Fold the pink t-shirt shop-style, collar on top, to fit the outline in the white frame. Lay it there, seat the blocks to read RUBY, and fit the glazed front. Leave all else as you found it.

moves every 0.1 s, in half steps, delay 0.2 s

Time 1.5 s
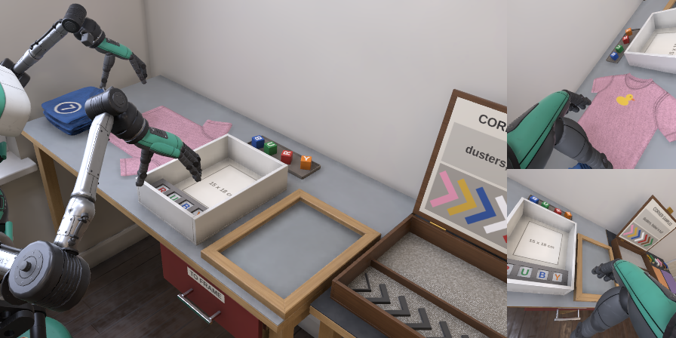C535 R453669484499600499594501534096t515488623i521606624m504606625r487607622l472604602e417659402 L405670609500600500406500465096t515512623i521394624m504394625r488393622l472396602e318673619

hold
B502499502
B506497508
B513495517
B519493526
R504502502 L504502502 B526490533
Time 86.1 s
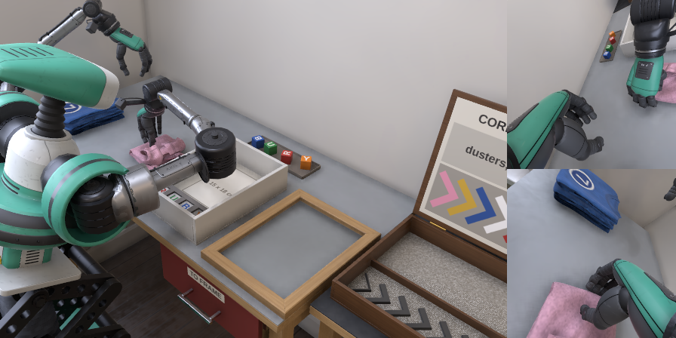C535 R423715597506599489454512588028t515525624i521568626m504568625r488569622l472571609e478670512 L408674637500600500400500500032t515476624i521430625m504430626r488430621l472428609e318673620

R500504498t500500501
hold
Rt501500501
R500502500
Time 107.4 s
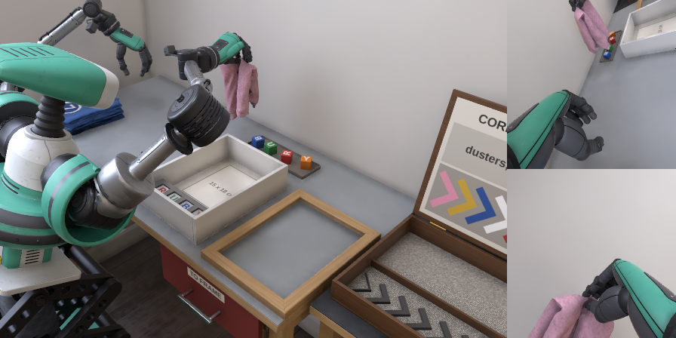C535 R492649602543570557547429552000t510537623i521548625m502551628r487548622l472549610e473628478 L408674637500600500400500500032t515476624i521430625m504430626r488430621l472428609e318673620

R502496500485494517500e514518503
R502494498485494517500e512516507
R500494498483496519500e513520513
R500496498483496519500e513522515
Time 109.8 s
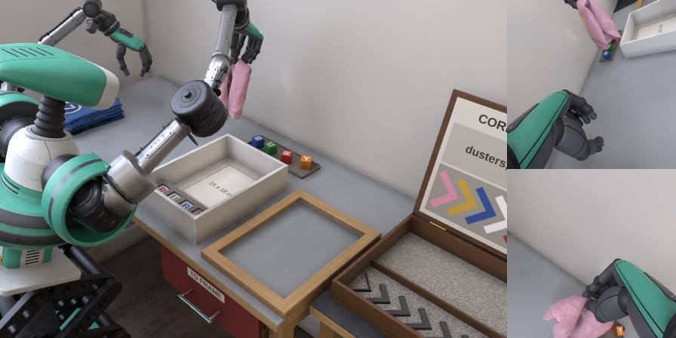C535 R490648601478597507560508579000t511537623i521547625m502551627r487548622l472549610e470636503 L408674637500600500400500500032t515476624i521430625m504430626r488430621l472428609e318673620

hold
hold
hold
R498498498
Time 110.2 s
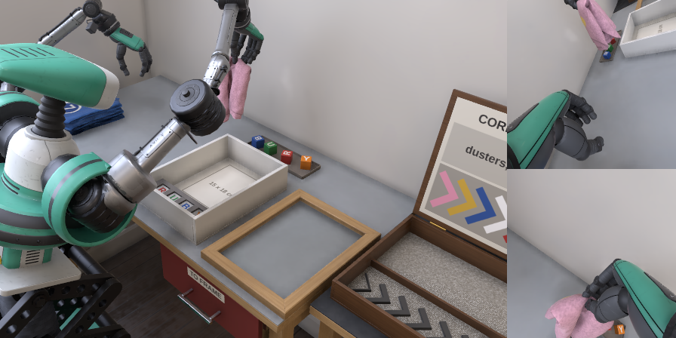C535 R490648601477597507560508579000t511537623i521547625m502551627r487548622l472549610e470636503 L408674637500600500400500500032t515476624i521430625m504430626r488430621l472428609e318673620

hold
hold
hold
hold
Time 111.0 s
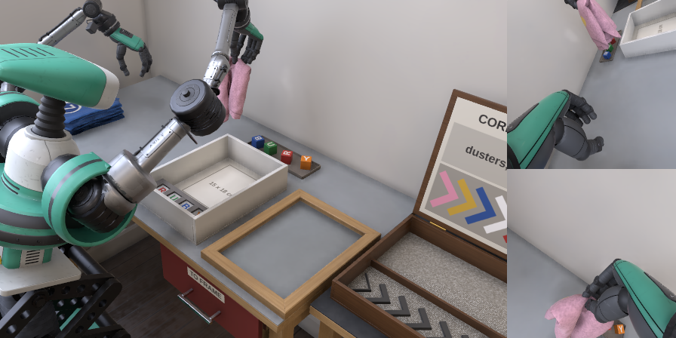C535 R490648600477597507560509579000t511537623i521547625m502551627r487548622l472549610e470636502 L408675636500600500400500500032t515476624i521430625m504430626r488430621l472428609e319673619

L499492490 B472463500
B467457500
B464455499
B465455500
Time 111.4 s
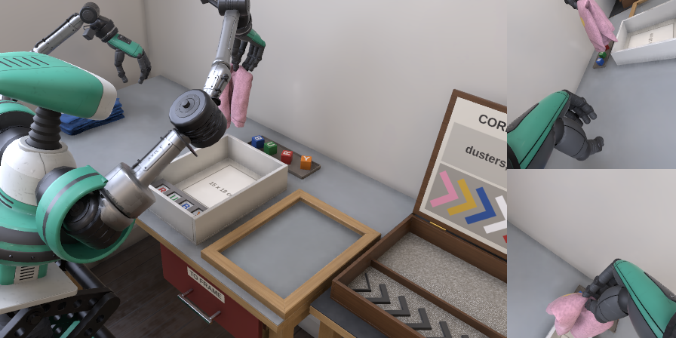C535 R492648582477597507560508579000t511537623i521547625m502551627r487548622l472549610e471636485 L410674619500600500400500500032t515476624i521430625m504430626r488430621l472428609e320673601

B468458500
B472464500
L500502502 B478472499
B486482500
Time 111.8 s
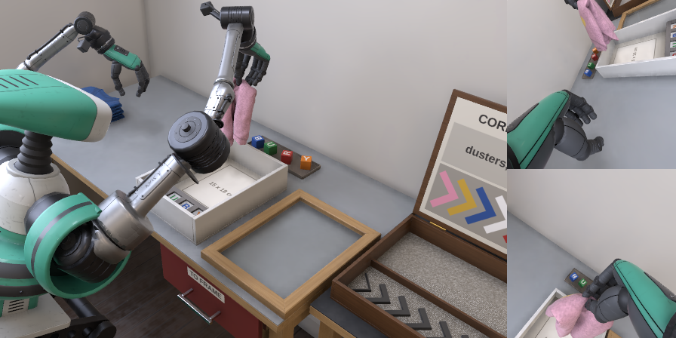C535 R494648560477597507560508579000t511537623i521547625m502551627r487548622l472549610e474636463 L412674597500600500400500500032t515476624i521430625m504430626r488430621l472428609e322673580

R498500506498500500500
hold
hold
hold
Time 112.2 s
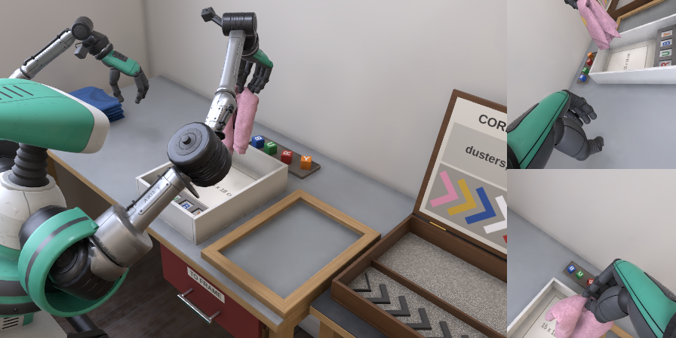C535 R494648555477597507560509579000t511537623i521547625m502551627r487548622l472549610e474636458 L412674591500600500400500500032t515476624i521430625m504430626r488430621l472428609e323673575

hold
hold
hold
hold
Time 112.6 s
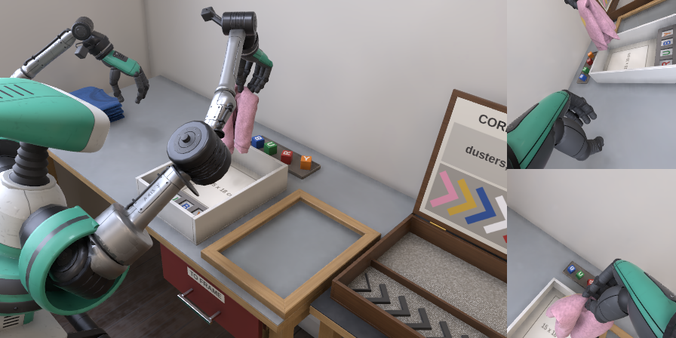C535 R494648555477597507560509579000t511537623i521547625m502551627r487548622l472549610e474636458 L412674591500600500400500500032t515476624i521430625m504430626r488430621l472428609e323673575

hold
hold
hold
hold
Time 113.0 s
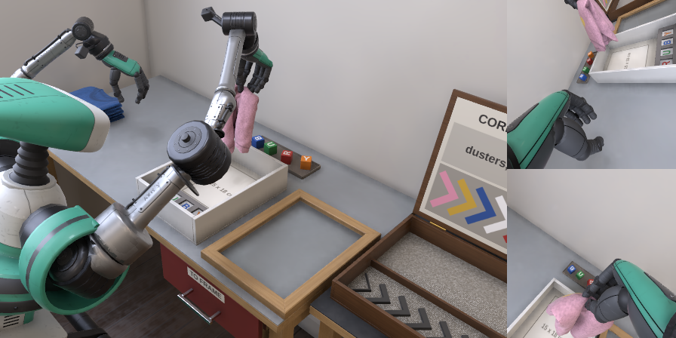C535 R494648555477597507560509579000t511537623i521547625m502551627r487548622l472549610e474636458 L412674592500600500400500500032t515476624i521430625m504430626r488430621l472428609e323673575

hold
hold
hold
hold
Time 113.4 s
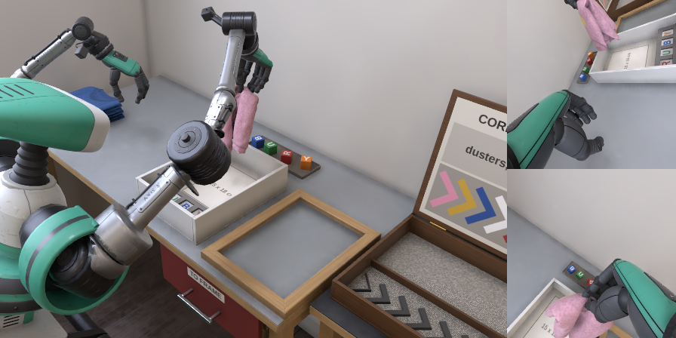C535 R494648555477597507560509579000t511537623i521547625m502551627r487548622l472549610e474636458 L412674592500600500400500500032t515476624i521430625m504430626r488430621l472428609e323673575

hold
hold
hold
hold
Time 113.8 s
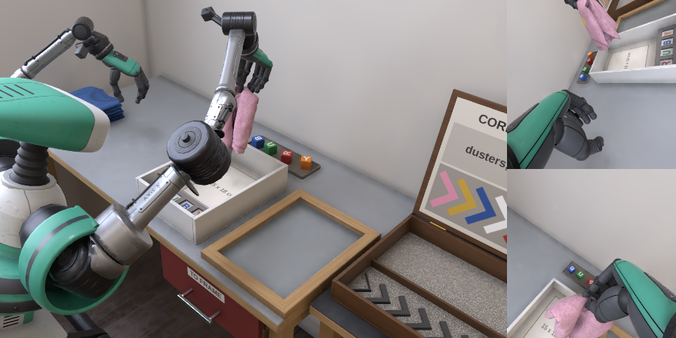C535 R494648555477597507560509579000t511537623i521547625m502551627r487548622l472549610e474636458 L412674592500600500400500500032t515476624i521430625m504430626r488430621l472428609e323673575

hold
hold
hold
hold
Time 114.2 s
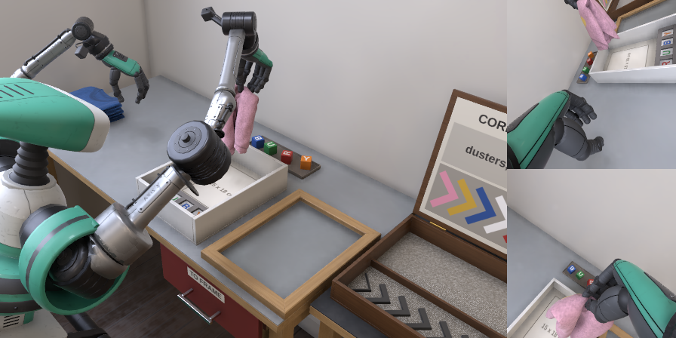C535 R494648555477597507560509579000t511537623i521547625m502551627r487548622l472549610e474636458 L412674592500600500400500500032t515476624i521430625m504430626r488430621l472428609e323673575

hold
hold
hold
hold
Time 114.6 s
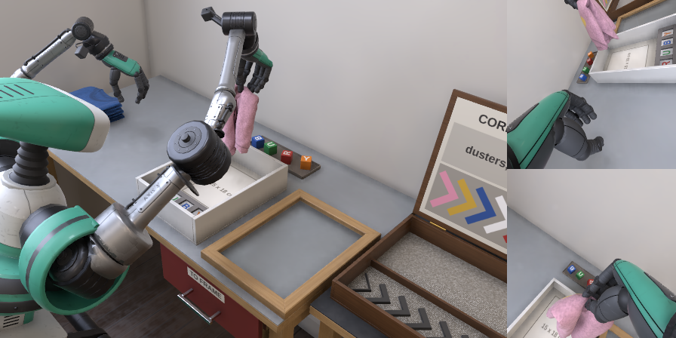C535 R494648555477597507560509579000t511537623i521547625m502551627r487548622l472549610e474636458 L412674592500600500400500500032t515476624i521430625m504430626r488430621l472428609e323673575

hold
hold
hold
hold
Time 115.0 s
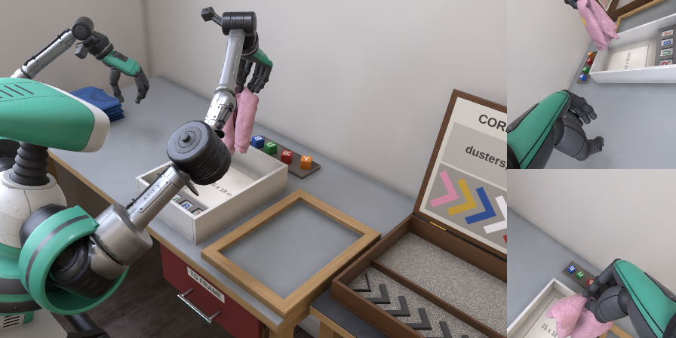C535 R494648555477597507560509579000t511537623i521547625m502551627r487548622l472549610e474636458 L412674592500600500400500500032t515476624i521430625m504430626r488430621l472428609e323673575

hold
hold
hold
hold
